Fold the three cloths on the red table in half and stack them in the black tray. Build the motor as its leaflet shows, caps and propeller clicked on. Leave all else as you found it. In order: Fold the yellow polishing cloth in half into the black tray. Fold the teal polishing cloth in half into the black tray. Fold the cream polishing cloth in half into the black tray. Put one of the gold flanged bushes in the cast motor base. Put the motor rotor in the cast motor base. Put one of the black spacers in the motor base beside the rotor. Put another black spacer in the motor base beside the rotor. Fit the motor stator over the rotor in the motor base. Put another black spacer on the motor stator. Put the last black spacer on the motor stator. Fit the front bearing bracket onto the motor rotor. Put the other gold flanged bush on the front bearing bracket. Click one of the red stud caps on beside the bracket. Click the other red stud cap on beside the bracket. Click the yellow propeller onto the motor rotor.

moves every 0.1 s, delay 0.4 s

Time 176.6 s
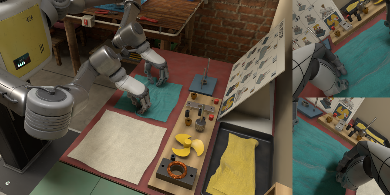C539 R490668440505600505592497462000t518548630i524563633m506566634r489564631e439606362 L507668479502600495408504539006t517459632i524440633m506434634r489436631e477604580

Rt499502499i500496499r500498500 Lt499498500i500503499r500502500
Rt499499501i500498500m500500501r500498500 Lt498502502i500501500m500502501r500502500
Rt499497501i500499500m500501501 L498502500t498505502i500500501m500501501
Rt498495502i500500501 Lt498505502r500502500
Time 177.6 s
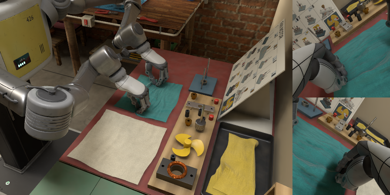C539 R490668440505600505592497462001t518544632i525562635m506562633r489560631e439606362 L508668479503600495408505539000t518455632i524440634m506437634r489441631e477605580

Rt501511496i499494497m500497499 Lt500495499i500502499m500503500
Rt500511496i499494498 Lt500494498i500502499
Rt501514494i499492497m500496499 Lt501489495i499505498m500505498
Rt501514494 Lt501486494i498507497m500506498
Rt501514494 L498502500t500488495
R498501500t501513495 Lt500490496
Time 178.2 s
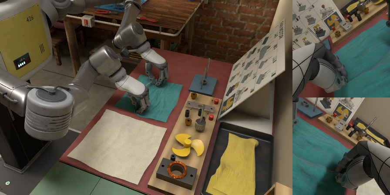C539 R490668440505600505592497462000t518545632i524561634m506561634r489559632e439606362 L508668479503600495408505539000t518455633i524442634m507437634r489442631e477604580

Rt501513495 L498501500t500490496i499508497
Rt501514494m500496499r500499500 Lt500490496
Rt501514494i499491497 Lt500490496r500501500
Rt501514494 Lt500490496
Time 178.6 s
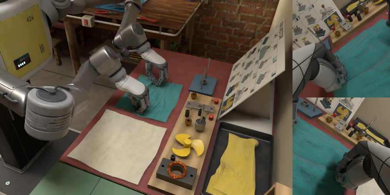C539 R490668440505600505592497462000t518546632i525561634m506561634r489559631e439606362 L508668479502600495408504539000t519451631i524441634m507440634r489442631e477605580

R498499499t501514494 L498499500t500490496i499509497m499504499
R498497499t501514494i498491497 L498496500t500490496
R499494500t501514495 L498494499t500490496
R499491500t501514495m500497499r500499500 L499491499t500490496m500504499r500501500
R499490500t501514494m500497499 L499490500t500490495i498510496
R499490499t501514494i498490496m500496499 L499490500t500489495r500501500
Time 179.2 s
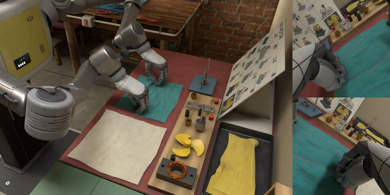C539 R490668440505600505592498462000t518546632i525560634m506560634r489558631e439606362 L507668479502600495408504539000t519450631i525441634m506441634r489443631e477604580

R499490500t501514494r500499500e501490500 L499490499t500489495r500501500
R499489500t501514494e501491500 L499489499t500490495
R499492500t501514494e500494499 L499492500t498508504i500500501m500498502r500502500
Rt501514494 L499496500t499505504i500503501m500501502r500504500
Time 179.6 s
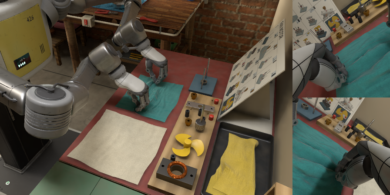C539 R490665440505600505592498462000t518547632i525561635m506559634r489557631e439604362 L507665479502600495408504539000t519450631i525441635m506444633r489444631e477603581

Rt501514494
Rt501514494 Lt500499500i499503499m500501500r500499500
Rt501514494 Lt501488495i498508497m500504498
Rt501514494 Lt502480491i497512495m500506497r500497500
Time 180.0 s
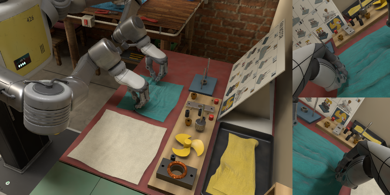C539 R490661440505600505592498462000t518547632i524561635m507559634r489556631e439601362 L507662479502600495408504539000t518453633i525441635m506443634r489445632e477600581

Rt501514494 Lt501485494i498509496m500505498
Rt501514494 Lt500495499i499505499m500501500
Rt501514494 Lt500498499i500503499m500500501
R499498499t501514494 L499498499t500501500i500500499m500498501r500497500
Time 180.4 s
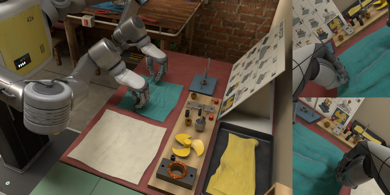C539 R490662440505600505592498462000t518547632i524561635m507559634r489556631e439601362 L507662479502600495408504539000t518453634i525443635m506445635r489446632e477600581

R499496499t501514494 L499497499t499504500i500498500m500497500
R499494499t501514494 L498496499t499508500i500494500m500492500r500493500
R499494499t501514494 L498496499t499505500i500498500m500496500r500497500
R499494499t501514494 L499496499t499506500i500495500m500495500r500495500
R499493499t501514494 L499496499t500502500i500498500
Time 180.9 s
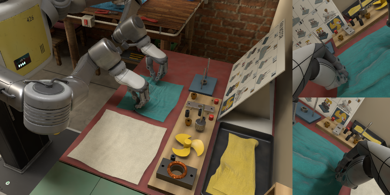C539 R490662440505600505592498462000t518547632i524561635m507559634r489556631e439601362 L507662479502600495408504539000t518454634i525443636m506445635r489445632e477600581

R499493499t501514494 L499495499t499505500i500495500m500494500r500494500
R499493499t501514494 L498495499t500502500i500498500m500497500r500497500
R499493499t501514494 L498496499t499505500i500495500m500495500r500495500
R499494499t501514494 L498496499t500502500i500497500m500498500r500498500
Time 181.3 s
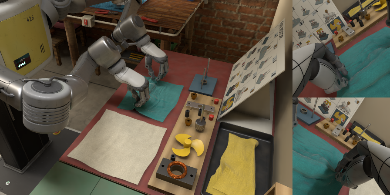C539 R490659440505600505592498462000t518547632i524561635m507559634r489556631e439599361 L507660479502600495408504539005t517460634i525439635m506439635r489439631e477600581

R499495499t501514494 Lt499505500i500495500m500495500r500495500
Rt501514494 L499498500t499507500i500493500m500493500r500493500
Rt501514494 Lt498510500i500490500m500490500r500490500
Rt501514494 Lt498511500i500489500m500489500r500489500
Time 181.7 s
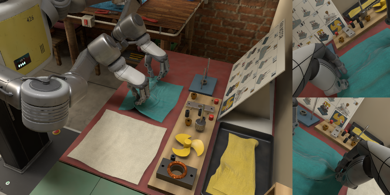C539 R490657439505600505592498462000t518547632i524561635m507559634r489556631e439598361 L507659479502600495408504539014t516464634i525435635m506434635r489434631e477599580

Rt501514494 Lt498511500i500489500m500489500r500489500
Rt501514494 Lt498510500i500491500m500490500r500491500
Rt501514494 Lt499506500r500494500
Rt501514494 Lm500497500
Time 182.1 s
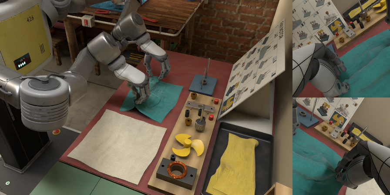C539 R490656439505600505592498462000t518547632i524561635m507559634r489556631e439597361 L507658479502600495408504539030t515472634i525426635m507426635r489426631e477598580

Rt501514494
Rt501514494 Lt501497500i500503500m500502500r500503500
Rt501514494 L498502500500500501500i499501500m500501500r500504500
Rt501514494 L497505500499500501500t501489499i499505500m500502500r500506500
